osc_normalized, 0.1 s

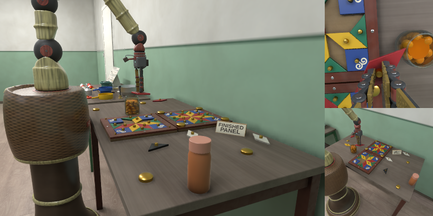R 479 115 175, 0 1 -100, -31 95 1, 12. Base. Camera 524 -1207 371, 6 97 -23, 100 -6 0

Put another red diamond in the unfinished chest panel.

[-0.071, -0.133, -0.016, -0.008, -0.007, -0.083, 1.00, 0.000, 0.000, 0.000]
